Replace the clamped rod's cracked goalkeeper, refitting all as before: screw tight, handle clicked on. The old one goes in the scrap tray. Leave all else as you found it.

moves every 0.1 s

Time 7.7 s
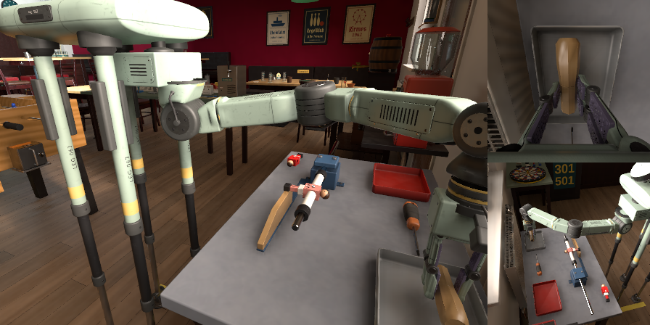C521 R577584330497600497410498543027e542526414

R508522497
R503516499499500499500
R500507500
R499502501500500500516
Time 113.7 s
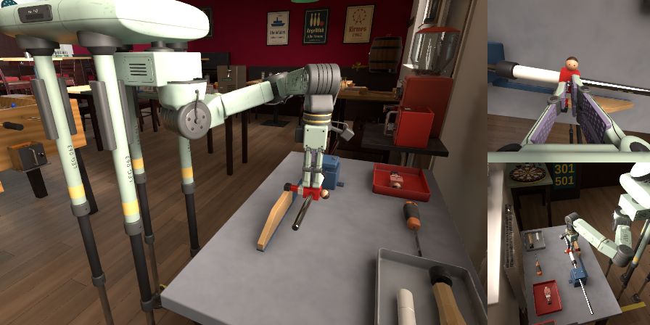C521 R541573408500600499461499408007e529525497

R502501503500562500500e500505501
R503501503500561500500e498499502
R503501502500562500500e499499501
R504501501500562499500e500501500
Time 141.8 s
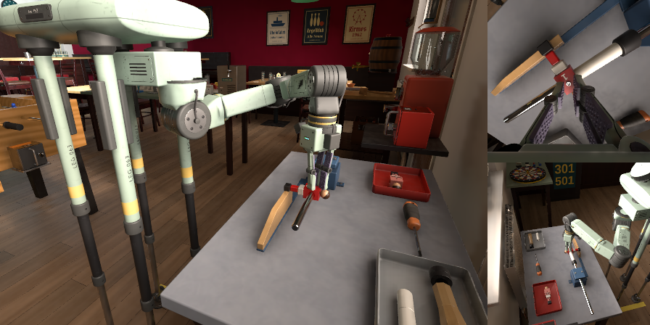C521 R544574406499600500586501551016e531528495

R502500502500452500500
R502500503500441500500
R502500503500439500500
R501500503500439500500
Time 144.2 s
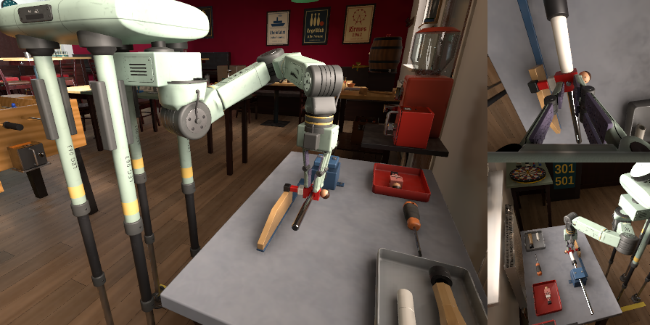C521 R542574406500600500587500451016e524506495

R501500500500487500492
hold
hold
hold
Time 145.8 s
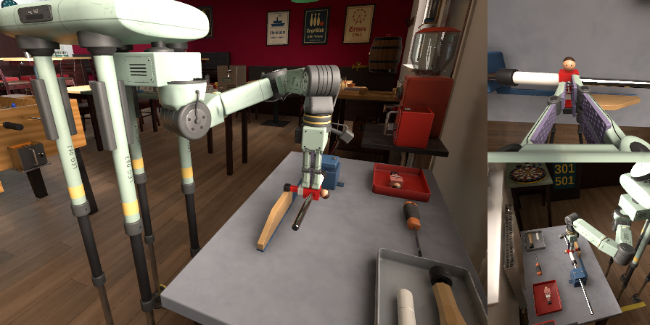C521 R541574408500600500452500413007e528523497

R503500503500562500500e501510502
R503500502500561500500e500502500
R503500501500561500500
R504500501500561500500e499496500
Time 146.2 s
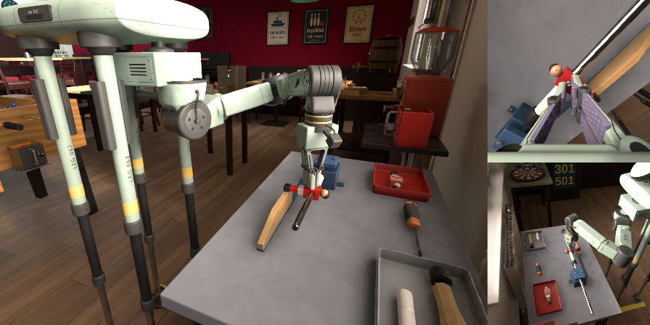C521 R543574409500600500401500484007e529527497

R504500500500561500500e500498500
R504500499500561499500e500498500
R503500499500560500500e500497500
R503500498500560500500
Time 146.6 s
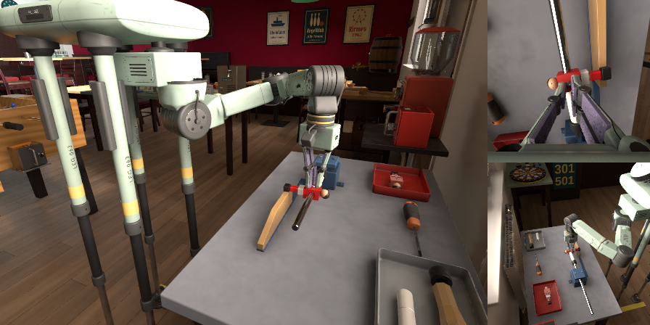C521 R544574409499600500425500566007e529526497

R502500497500562500500e502499498
R502500497500561499500e501496498
R501500497500562499500
R500500497500562500500e502500497
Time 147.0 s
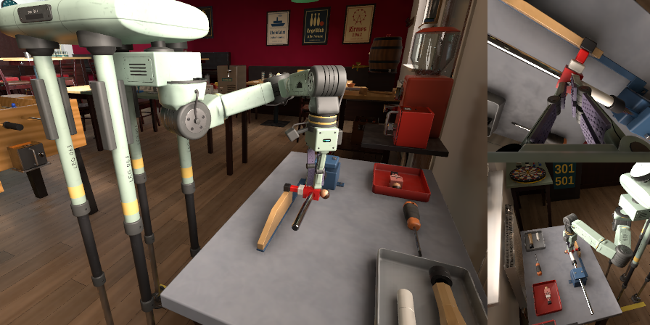C521 R544574408500600500505500600008e530527496

R499500497500562500500e501496497
R498500497500561500500
R498500498500556500500
R499500499499537500500
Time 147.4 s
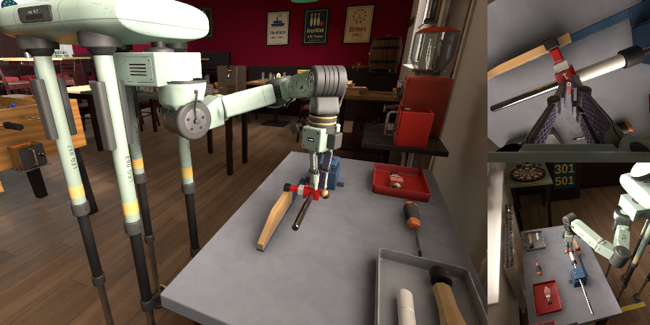C521 R544574406499600500580500560008e531529494

hold
R500500501500502500500
hold
R500500501500500500508
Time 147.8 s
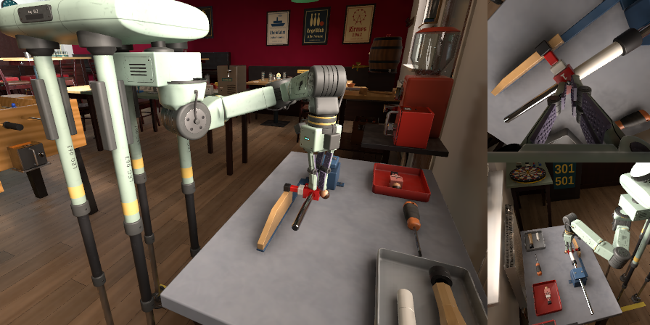C521 R544574406500600499587501549007e531530494

hold
hold
hold
R500499500501500500537
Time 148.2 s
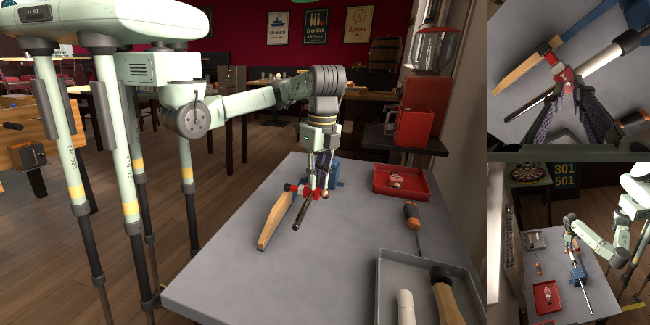C521 R544574406500600499587501549016e531530495

R500494500
R500490500500498500500
R504492499499489500500
R509497499500479500500
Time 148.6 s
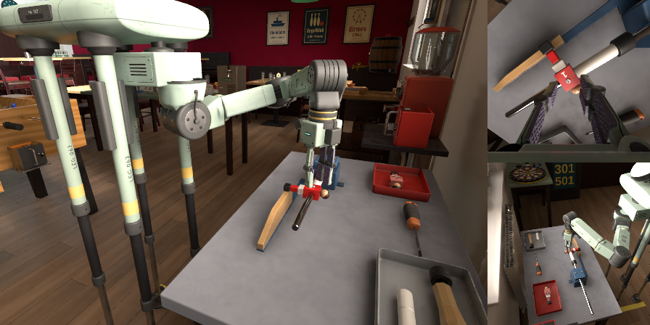C521 R544571406500600499584500555043e531528494

R514500499500467500500
R517499498500457500500
R519499497500450500500
R520499497500449500500
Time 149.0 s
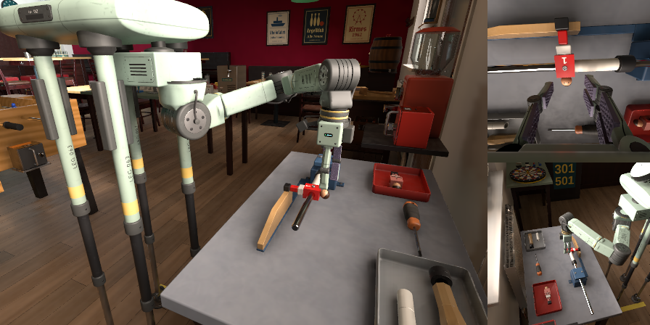C521 R551570406500600500538500592053e531523493

R521499497500449500500
R520499498500449500500
R520499498500448500500
R521499498500447500500
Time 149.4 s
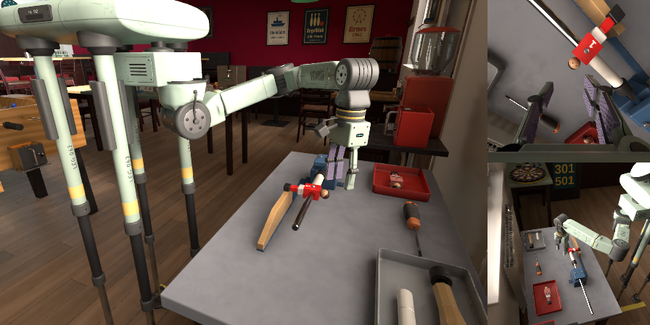C521 R560570405499600500464500593053e532517490

R521499498500448499500
R521499497500448499500e499483492
R520499497500448500500
R521499498500447500500
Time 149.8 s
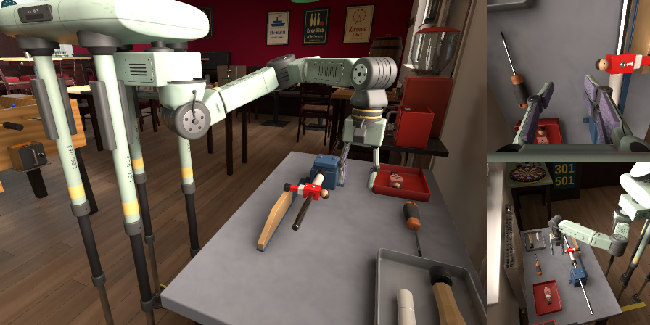C521 R569570403499600500409499542053e532511486

R520499498500448500500e504498491
R521499498500448499500e506504491
R521499498500448499500e505501491
R521499498500447500500
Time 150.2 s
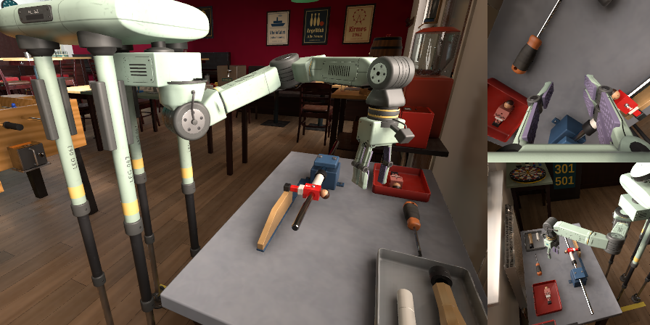C521 R578569402500600500406499467053e534510482

R520499497500448500500
R520499497500449500500e507505489
R521499497500448500500e507506489
R521500498500447500500e505499487
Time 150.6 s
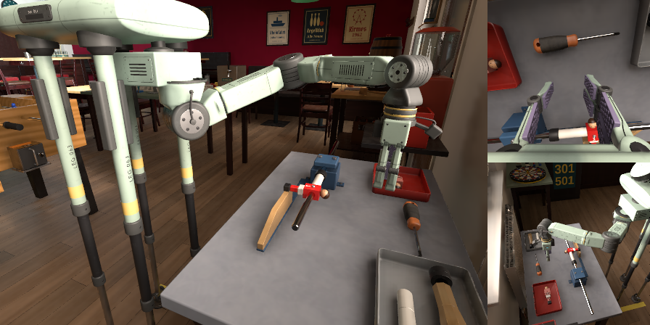C521 R587569401499600499455499411053e536511476

R520499498501448499500e503493486
R520499498501448499500
R521499497500448500500
R521499497500449500500e506507487
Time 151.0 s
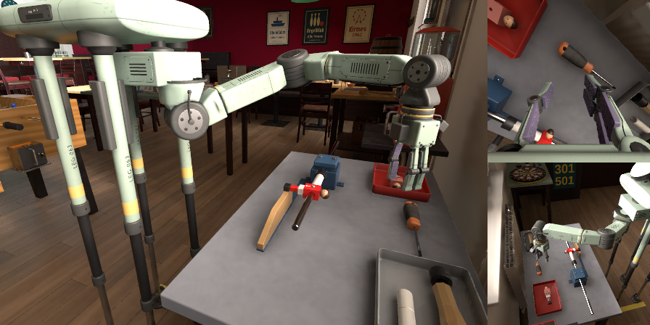C521 R596569400499600500531500405053e538508470

R519502498500450500500e507510488
R519509498500451500500e506508488
R516518498500460499500
R511526498500470499500
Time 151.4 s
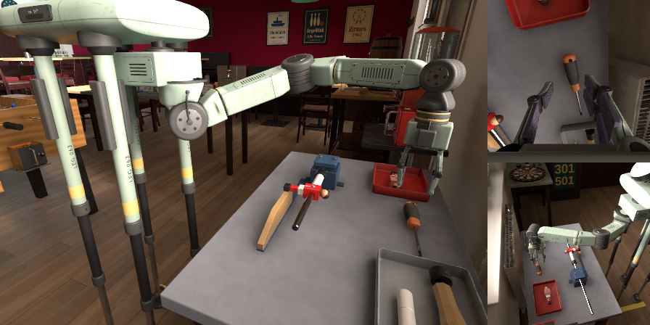C521 R603572399499600500584500445053e541512464

R506526499500483500500
R503520500500493500500
R501512500
hold
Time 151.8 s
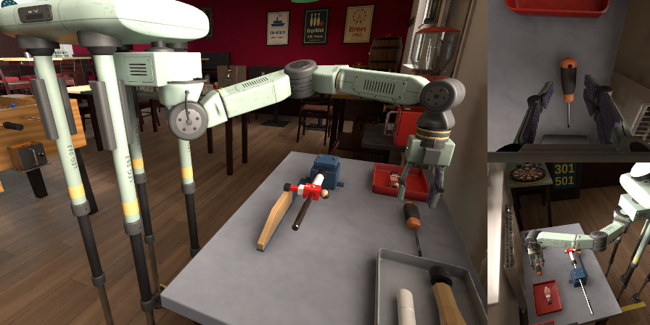C521 R605581399499600500591500460053e542515464

hold
hold
R500505500
R500511500
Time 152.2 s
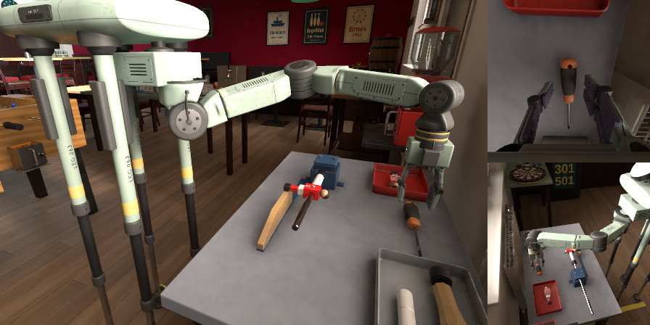C521 R605583399500600500591500459053e542516464

R500518500
R499522500
R499520500
R500514500501500499460
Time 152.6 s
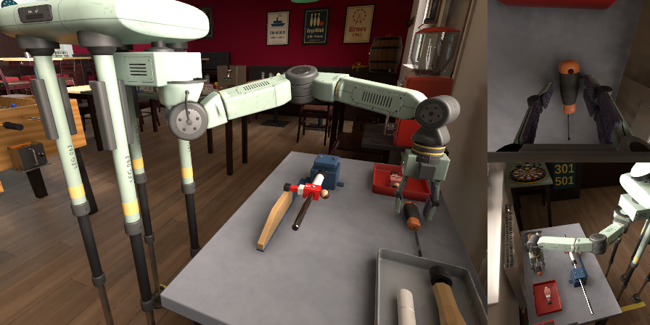C521 R605591399500600500591500459053e543519464

R500508500500500499460
R500505499500500500460
R500503500500500500460
R500501500500500500461
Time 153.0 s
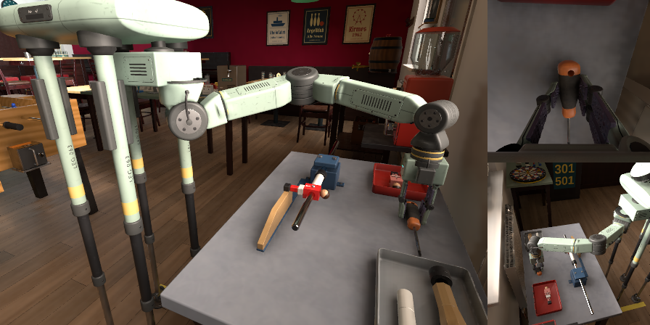C521 R605593399500600500591500459033e543520464

hold
hold
hold
hold
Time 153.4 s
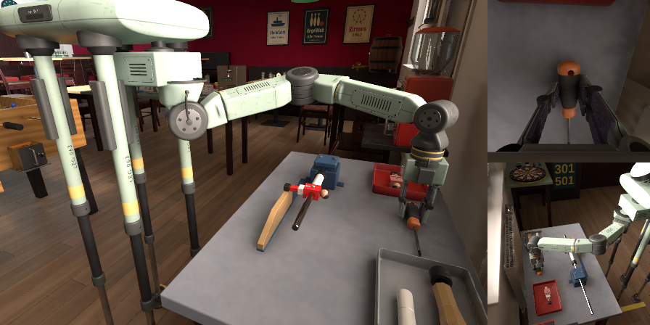C521 R605593399500600500591500459032e543520464

R500491500
R500481500500501500500
R498466500500504500500
R496457500500510500500
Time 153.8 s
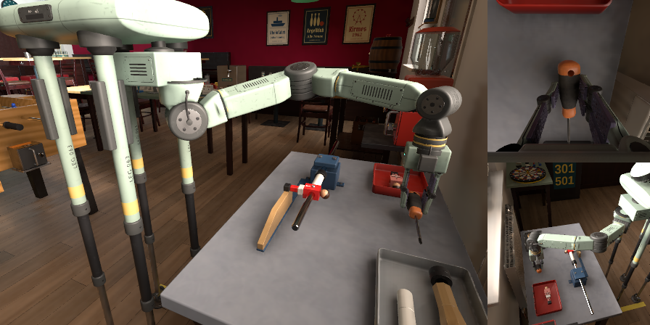C521 R604583399500600500590500455032e542517464

R493459501500520500500
R490466502500529500500
R488475503500535500500
R487481503500538501500
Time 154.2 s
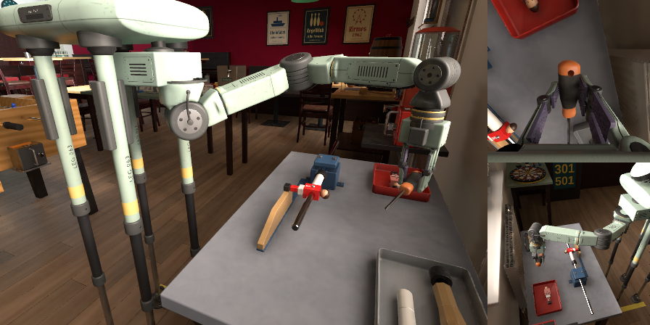C521 R600569400501600500562499422032e539510467

R487487503501540501500
R487492503501540500500
R487496502500539500500
R487499503500539501500
